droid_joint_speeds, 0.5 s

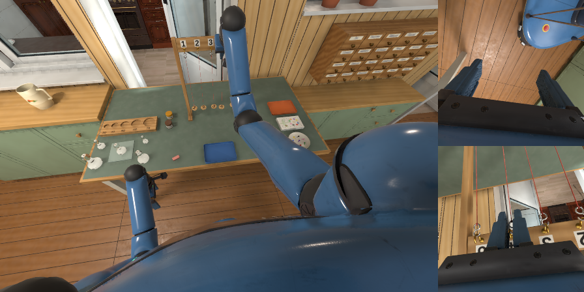R joints 3 57 84 -5 -101 5, 775 -274 1191, 64 -12 -76, 19 98 1, 13. L joints 0 -1 105 0 -114 92, 388 216 759, -17 0 -98, -98 -4 17, 94. Torso joints 639. Camera 96 -22 1552, 51 -17 -84, -32 -95 0

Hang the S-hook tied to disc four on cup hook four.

[0.02, -0.02, 0.01, 0.01, 0.01, -0.01, 0.89, 0.00, 0.00, 0.00, 0.00, 0.00, 0.00, 0.00, 0.000]
